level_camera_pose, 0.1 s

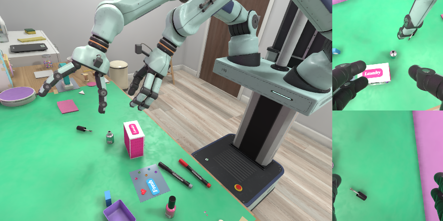R -267 329 529, -36 83 -42, -81 -50 -31, 152, tips 0 -92 176, 15 90 178, -15 90 178. L -78 319 556, -49 85 -21, -35 3 94, 70, tips 0 47 175, 15 -46 176, -15 -46 177. Camera 515, 5 55 84, 100 -8 0
R433582382464583458419450469152t500500500i500500500m500500500 L481580389451585479465503594070t500500500i500500500m500500500

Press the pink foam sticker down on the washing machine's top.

done
